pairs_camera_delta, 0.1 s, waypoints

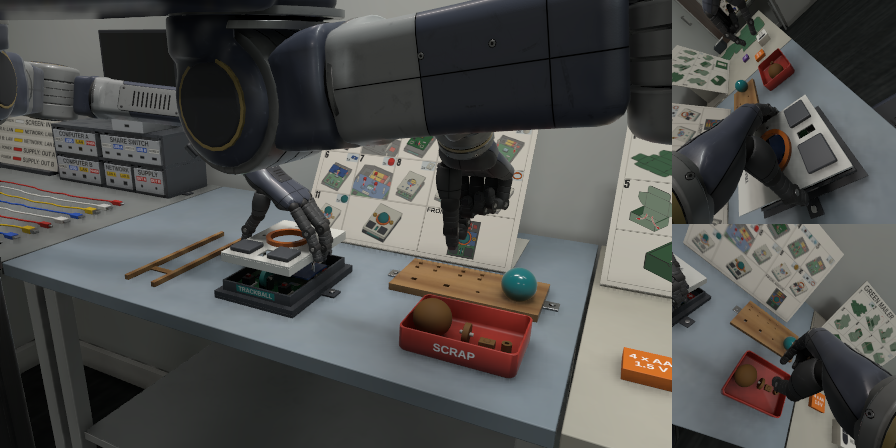R 152 12 684, -1 95 32, 48 -28 83, 12, tips 15 28 124, 15 66 126, 6 44 74, -10 40 66, -21 39 59. L -85 42 869, -1 96 29, -88 -14 45, 96, tips 15 24 116, 20 -115 119, 4 -114 122, -12 -114 118, -29 -105 102. Base. Camera 382, 0 -95 -32

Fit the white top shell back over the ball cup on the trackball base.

R: position x=-1 y=+0 z=+0 rotation rx=+0.4 ry=-0.2 rz=+0.1 grip=-1 thumb thumb_x=+0 thumb_y=+0 thumb_z=+0 index index_x=+0 index_y=+0 index_z=+0 middle middle_x=+0 middle_y=+0 middle_z=+0 ring ring_x=+0 ring_y=+0 ring_z=+0 little little_x=+0 little_y=+0 little_z=+0 | L: position x=+2 y=+2 z=+4 thumb thumb_x=-1 thumb_y=-1 thumb_z=+0 index index_x=-1 index_y=+5 index_z=+2 middle middle_x=+0 middle_y=+2 middle_z=+0 ring ring_x=-1 ring_y=+2 ring_z=+1 little little_x=+1 little_y=-1 little_z=+0 | base forward=+1 left=+0 turn_left=+0.0
